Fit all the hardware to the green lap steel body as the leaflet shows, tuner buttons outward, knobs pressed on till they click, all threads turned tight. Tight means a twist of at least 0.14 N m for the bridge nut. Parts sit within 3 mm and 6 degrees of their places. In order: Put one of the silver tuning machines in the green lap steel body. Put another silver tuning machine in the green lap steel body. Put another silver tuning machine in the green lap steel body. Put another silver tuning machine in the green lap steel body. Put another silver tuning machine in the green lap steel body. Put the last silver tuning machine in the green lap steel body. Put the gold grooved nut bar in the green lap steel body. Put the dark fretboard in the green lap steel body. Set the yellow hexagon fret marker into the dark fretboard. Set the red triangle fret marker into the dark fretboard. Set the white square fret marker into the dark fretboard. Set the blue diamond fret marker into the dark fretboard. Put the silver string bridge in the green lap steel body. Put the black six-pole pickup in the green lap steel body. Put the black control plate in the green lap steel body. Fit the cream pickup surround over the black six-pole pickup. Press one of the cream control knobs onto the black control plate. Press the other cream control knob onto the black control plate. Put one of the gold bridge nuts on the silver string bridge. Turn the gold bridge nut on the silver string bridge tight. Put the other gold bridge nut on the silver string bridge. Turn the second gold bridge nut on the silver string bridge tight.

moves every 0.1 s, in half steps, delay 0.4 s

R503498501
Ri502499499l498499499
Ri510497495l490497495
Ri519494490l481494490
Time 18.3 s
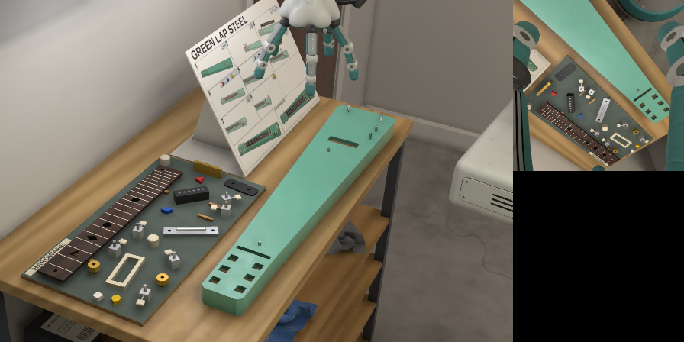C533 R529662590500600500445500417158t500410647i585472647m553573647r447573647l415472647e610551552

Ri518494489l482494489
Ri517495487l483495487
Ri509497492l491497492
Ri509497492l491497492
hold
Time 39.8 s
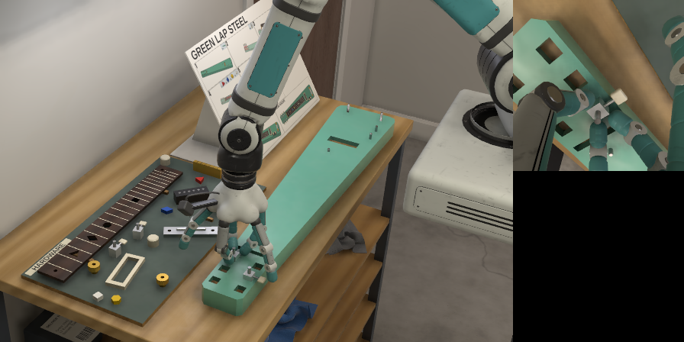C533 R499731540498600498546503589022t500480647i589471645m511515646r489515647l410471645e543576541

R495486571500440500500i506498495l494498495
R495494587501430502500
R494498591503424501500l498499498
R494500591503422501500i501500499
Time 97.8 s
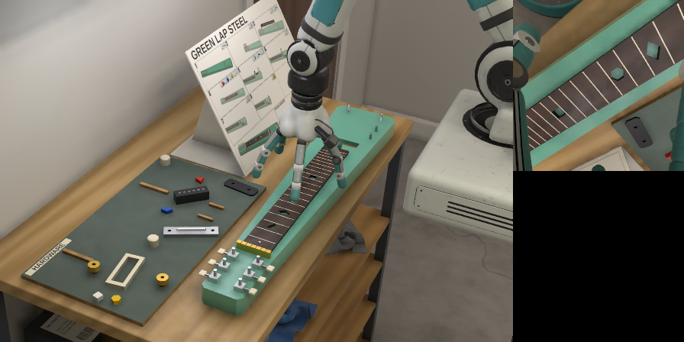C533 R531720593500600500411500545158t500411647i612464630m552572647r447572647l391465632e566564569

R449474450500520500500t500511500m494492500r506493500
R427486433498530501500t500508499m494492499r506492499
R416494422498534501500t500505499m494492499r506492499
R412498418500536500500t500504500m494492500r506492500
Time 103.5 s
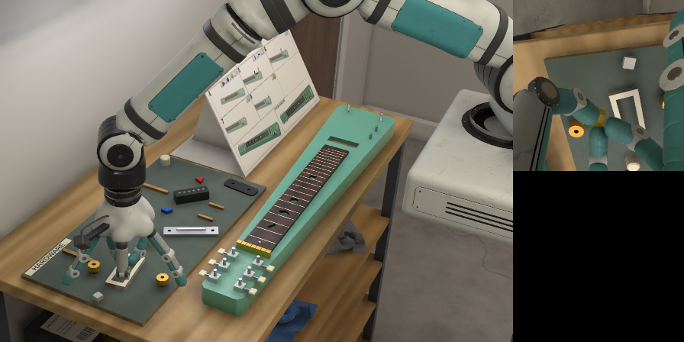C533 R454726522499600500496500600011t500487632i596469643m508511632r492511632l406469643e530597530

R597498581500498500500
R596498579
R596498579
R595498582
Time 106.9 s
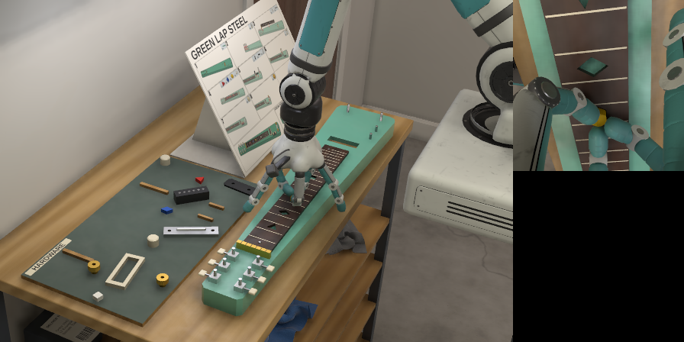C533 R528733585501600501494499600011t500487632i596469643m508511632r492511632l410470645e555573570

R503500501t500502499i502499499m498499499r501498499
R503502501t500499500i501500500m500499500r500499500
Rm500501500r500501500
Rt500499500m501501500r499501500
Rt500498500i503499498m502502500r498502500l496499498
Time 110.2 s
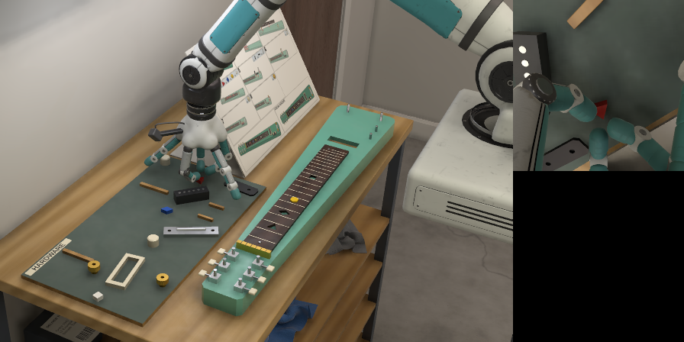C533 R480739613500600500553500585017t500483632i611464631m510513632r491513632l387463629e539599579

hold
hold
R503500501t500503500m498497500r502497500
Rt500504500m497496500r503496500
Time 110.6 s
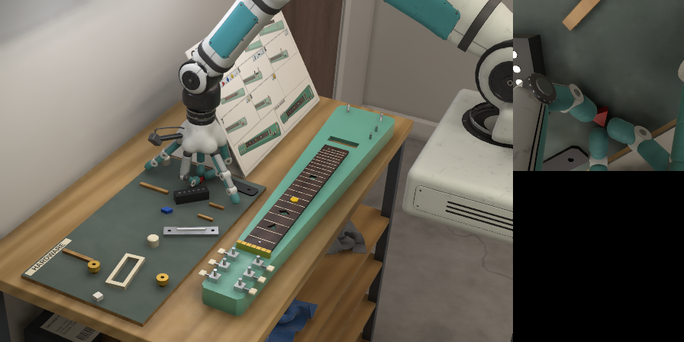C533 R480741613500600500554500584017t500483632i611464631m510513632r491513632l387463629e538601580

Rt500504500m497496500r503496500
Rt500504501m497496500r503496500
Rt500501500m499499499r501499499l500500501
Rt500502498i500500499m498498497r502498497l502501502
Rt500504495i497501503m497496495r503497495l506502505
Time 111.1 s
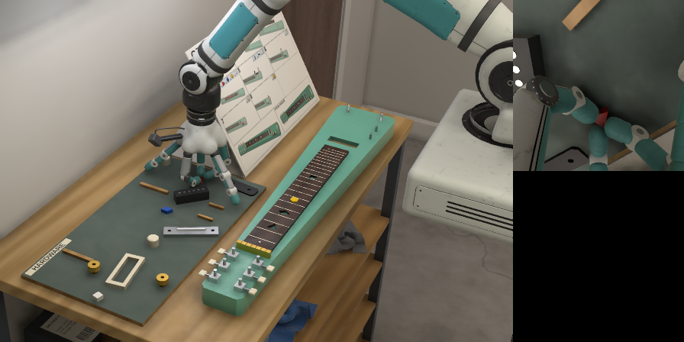C533 R480742613500600500554500584011t500487632i611464631m508511633r493511633l387463629e538602580

Rt500504496i494502505l508503507
Ri494502505r503497497l506502505
Rt500503498i494502504l504501503
Ri494502504
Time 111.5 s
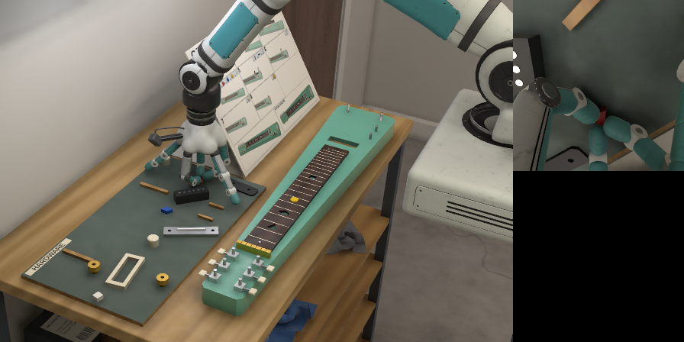C533 R480742613500600500554500584009t500487633i610464632m508510633r493510633l389464631e538602580

R500496500i495502503m496497496l501500501
R500494500i493502504
R503492501
R504488500i493502504
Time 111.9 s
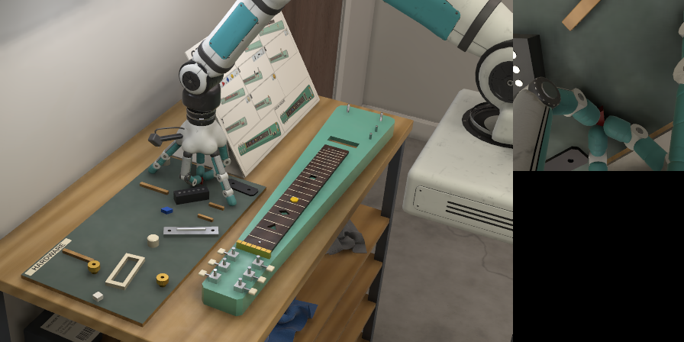C533 R480742613500600500554500584009t500488632i602467638m508510633r492509632l399467639e538602580

R504482500
R505468496i495502502r504498498l501500500
R509454490
R527446467500498500500i498501501m495497496l502501501
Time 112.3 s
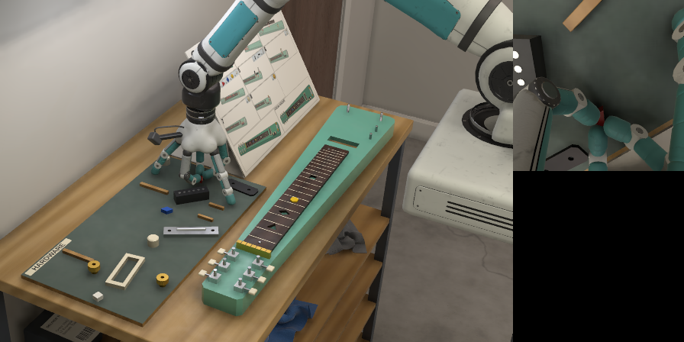C533 R480741613500600500554500584009t500488632i595469642m508510633r492509632l400467640e538601580

R548450439500496500500t500502499m495497497l505502503
R565468412500494500500i501499500m496498497r503499498
R575488399500494500500i502499499r504499498
R579498393499494498500i503499499l501500500
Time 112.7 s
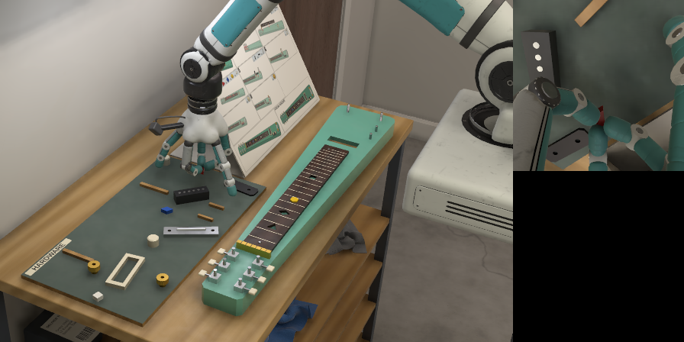C533 R481733611500600500554500584009t500488632i589471645m508510633r493509632l401468640e540596578

R579500394497492499500i503499499m495498497
R581500393498492501500l501500500
R581498397500494500500l502501501
R569498411499496498500i501500499
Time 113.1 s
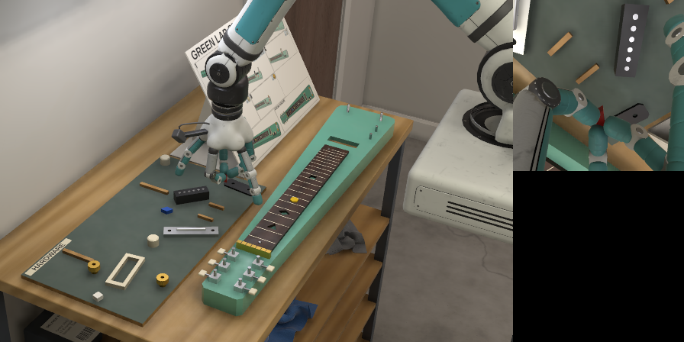C533 R495728592500600501550500586009t500488632i591470644m508510633r493509633l406469643e546581570

R554502432497496499500m495497496l502501501
R530512464i499500500r505499497l503501501
R512518488i498501501r504499498l501500501
R503514501
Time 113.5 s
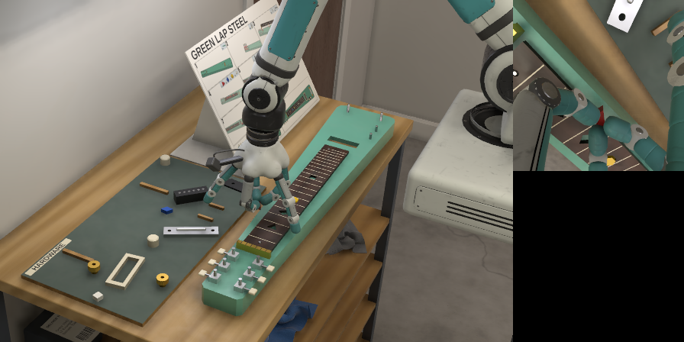C533 R512728569500600501546499589009t500488632i594469644m508510633r493510633l407470643e550572559

R501504502l499500500
Rt500501499m494498496r505499498
hold
hold
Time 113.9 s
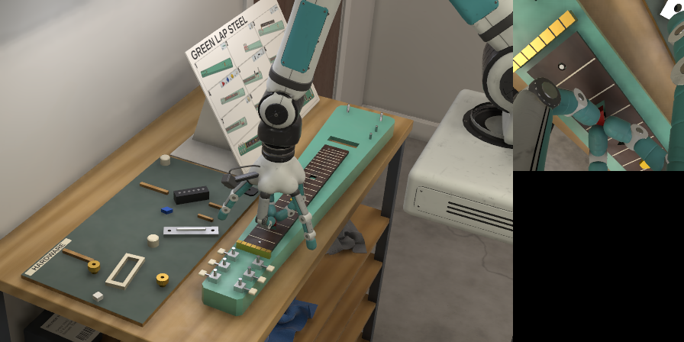C533 R517731562500600500545500589009t500488632i593470644m508510633r493510633l409470644e550572554

R503500501502500504500
R503504501502500506500m496497497
R504504500t500503498
R503504501r503497497
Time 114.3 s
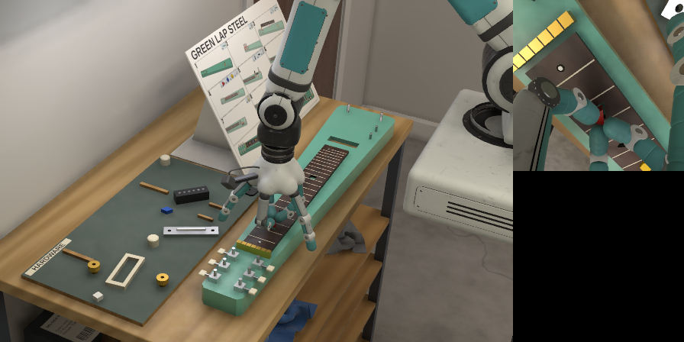C533 R517731562500600500545500589009t500487632i592470644m507510632r493510633l408470644e549572555

R503504501
R503504501i498500500l501500500
R503504501i498500501
R503504501t500503498r504496496l502500500
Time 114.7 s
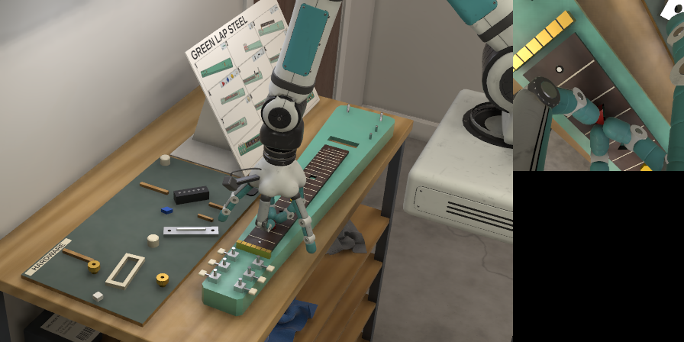C533 R517732562498600501545500589009t500487632i592470644m507510632r494511633l408470644e549572554

Ri499501501
Rt500502500i500500499m496498498r503497497l499500500
Ri502500499l497499499
Rt500502499
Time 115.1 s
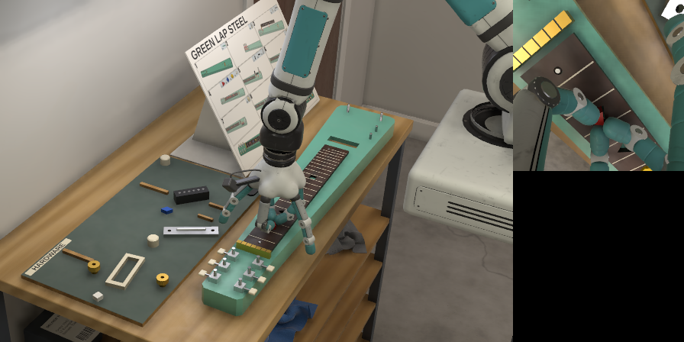C533 R517733562498600501545500589010t500487632i591470644m507510633r493511633l410471645e548573555

Ri503499499l498499499
hold
R503500501
hold
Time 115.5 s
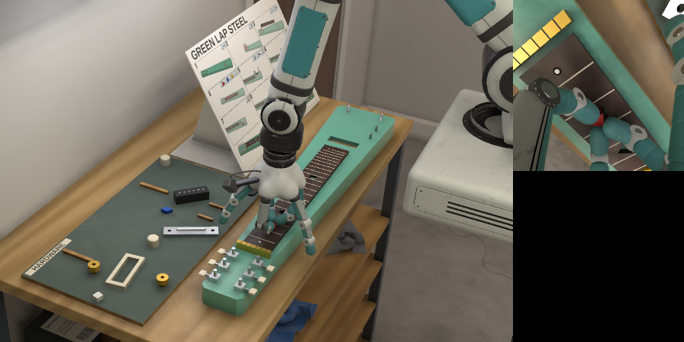C533 R517733562498600501545500589010t500487633i591471644m507510633r493511633l409470644e548573555

hold
R503502501m498498498r502497497
Rt500501499m499499499r501499499
Rt500499500m500501500r499500500
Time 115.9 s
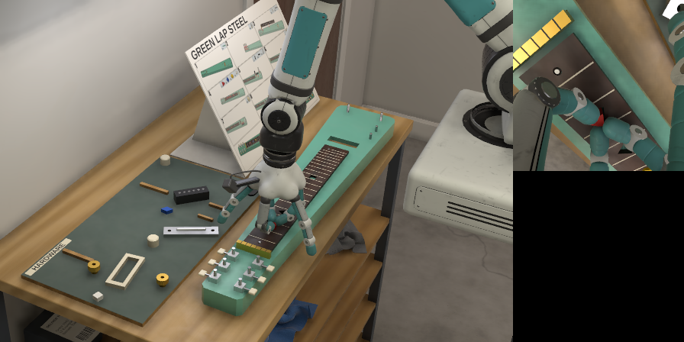C533 R517733562498600501545500589010t500487632i593470643m507510633r493511633l407470643e548573555

Rm500501500r500501500
Rt500498500m501501500r499501500
Rm501501500r499502500
Rm501501500
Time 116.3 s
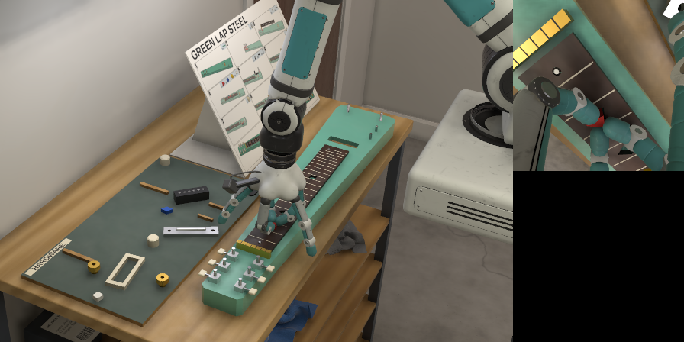C533 R517734562498600501545500589010t500487632i593470643m507510633r493511633l407470643e548574555

hold
hold
hold
R498478496501498502500t500498500m501502500r499502500
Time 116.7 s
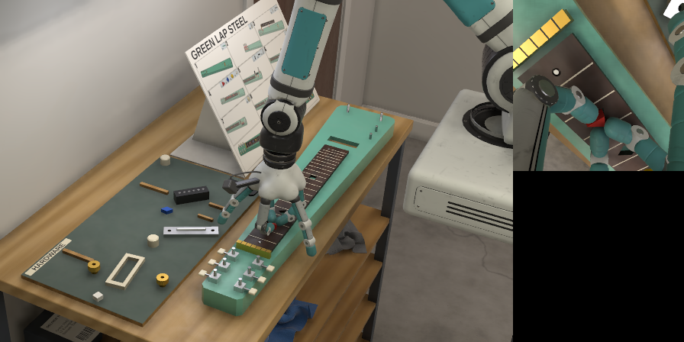C533 R517734562498600501545500589013t500485632i593470643m508512633r492512633l407469643e548574555

R488460492501492502500
R460460476500478500500i508497495m501502500r499501500l492497495
R429474458499462498500i513496492m501501500r499500500l487496492
R401486444500450500500i513496491l487496491
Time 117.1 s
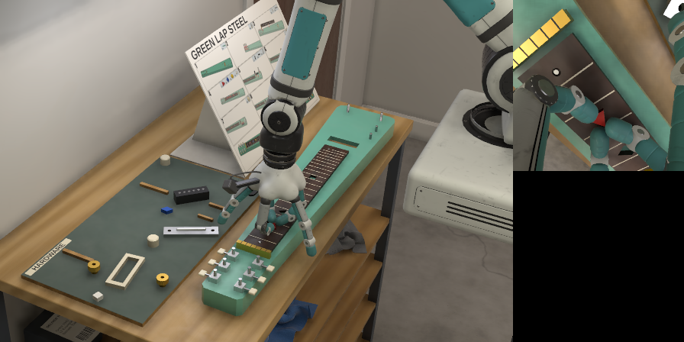C533 R517733562498600501545500590014t500485632i593470643m508512633r492513633l407470643e548574555

R390494438500444500500i510497492l489497491
R386498435500442500500i504499496l492498493
R388498434500440500500i506498494
R389498436500440500500
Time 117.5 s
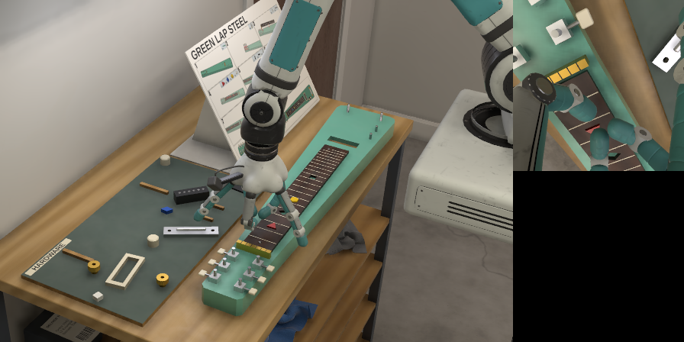C533 R505726556498600501525500597018t500483632i603466637m509514633r491514633l398466638e550571550

R389498436500442500500l498499499
R386498435500442500500
R386498435500442500500i505498495
R391502437500444500500
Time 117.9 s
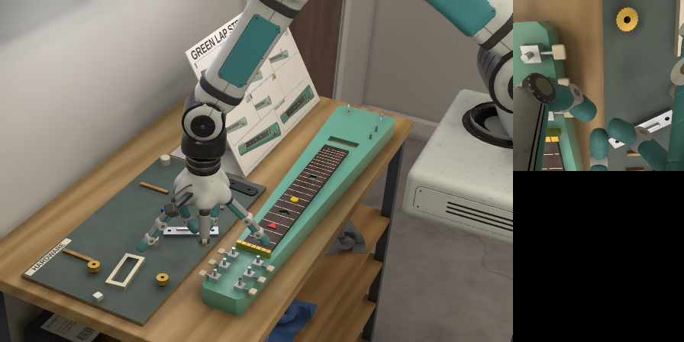C533 R480726541498600500482499598018t500483632i607466635m510514633r490514633l389464630e541579542

R398510443498446501500
R421526455498458501500
R446544468498472501500i502499498
R472546484501484502500
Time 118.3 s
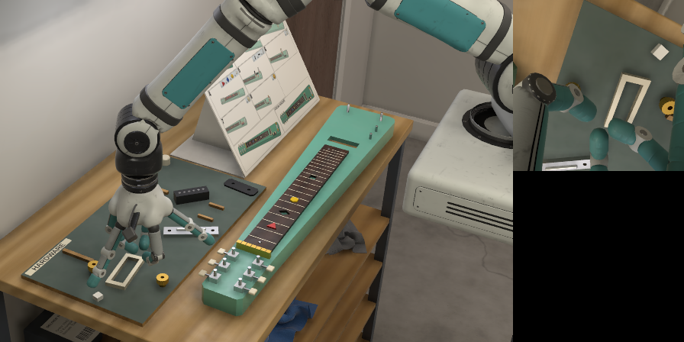C533 R456727527500600500442500581018t500483632i608465633m510514633r490514633l387463629e532592534

R490534496
R500514500499500503500
hold
hold
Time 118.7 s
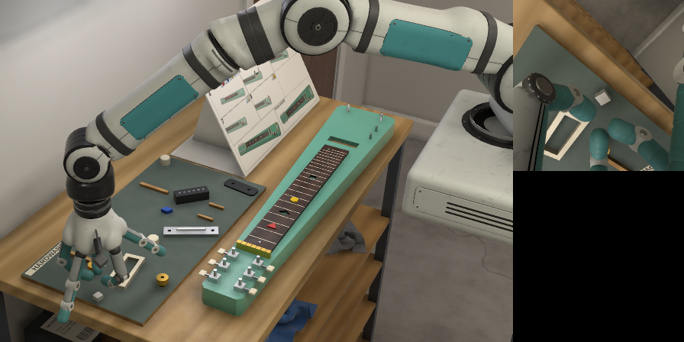C533 R440734518501600500422501562018t500483632i608465633m510514633r490514633l387463629e525612529

R503498501
hold
R503502501
R503508501500502500500
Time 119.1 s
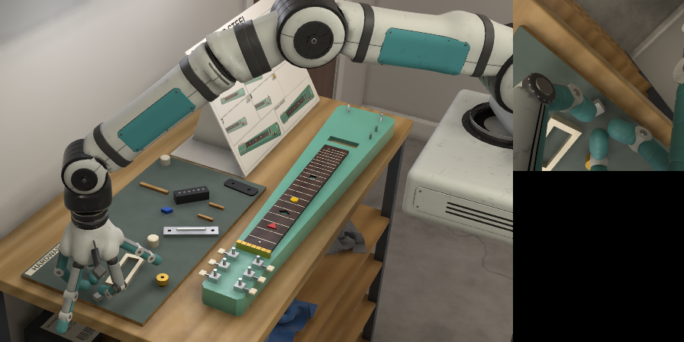C533 R440737518500600500421500561018t500483632i608465634m510514633r490514633l387463629e523617529

R503514501
R503516501
R503512501
R503506501
hold
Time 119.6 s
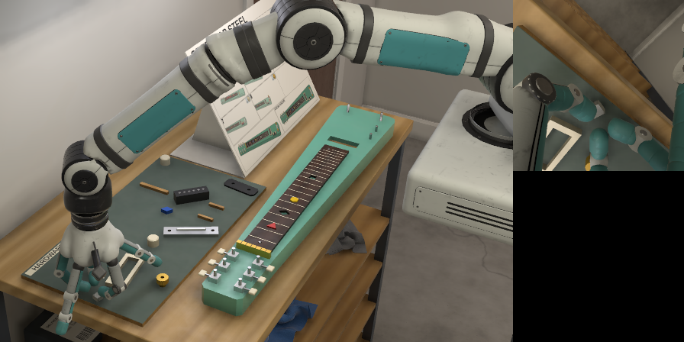C533 R439739518500600500421500562018t500483632i608465634m510514633r490514633l387463629e523618529

hold
hold
hold
hold
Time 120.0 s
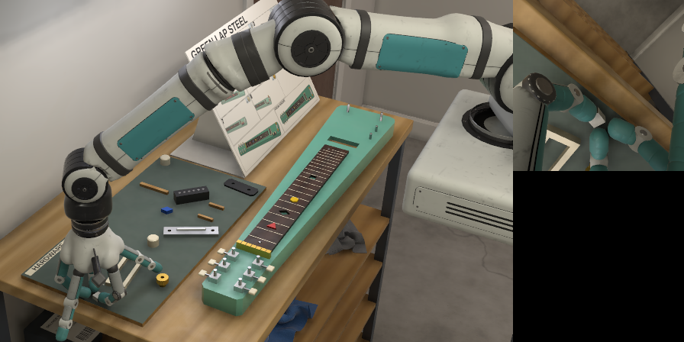C533 R439742518500600500422500562018t500483632i608465634m510514633r490514633l387463629e523620529

R504496500
hold
R503496501
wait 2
Rt500502501i505499495m498497500r501497500
R503498501t500504501m497495500r503495500
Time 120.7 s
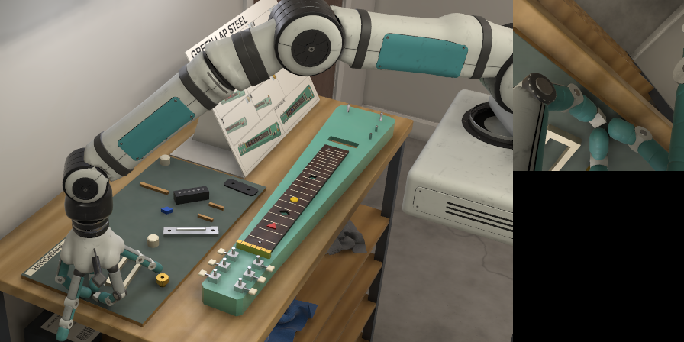C533 R440741518500600500422500562018t500483632i608465634m510514633r490514633l387463629e523620529

Rt500505501
Rt500505500m497495500r503495500
R503498501t500501499m499499499r501499499
Rt500503497i503499497m498497497r502497496l502501502
Rt500504496i500500499m498497496r503496495l505502504
Ri498500501l506502505
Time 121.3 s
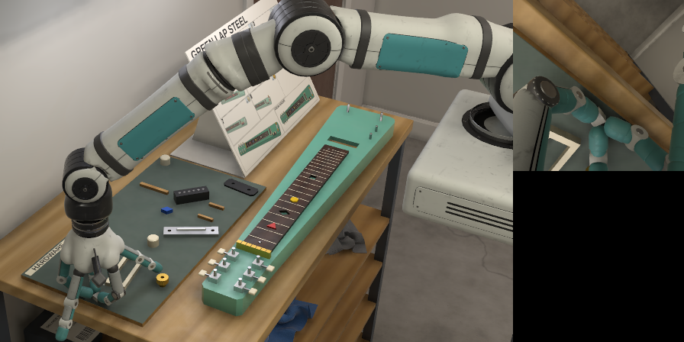C533 R440742518500600500422500562011t500486633i608465633m508511633r492511634l387463629e523620529

Rt500505496i497501502l506502505
R504496500i497501502m497496497l506502505
R504494500i498501501r504495496l506502505
R503490501l506502504
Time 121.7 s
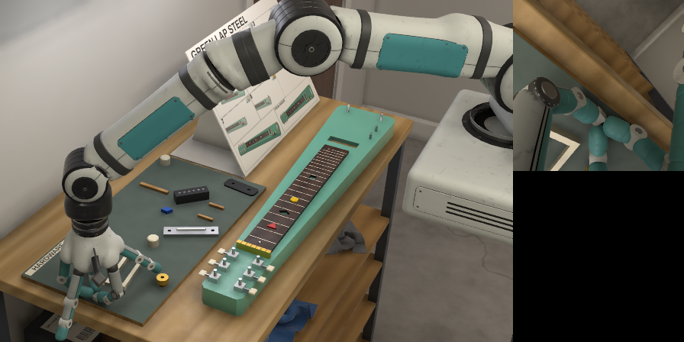C533 R439741518500600500422500562010t500487633i608465634m507510633r492511633l389464631e523620529

R503486501i502499499l506502504
R503482501l507502504
R505468502l507502504
R509452507500498500500
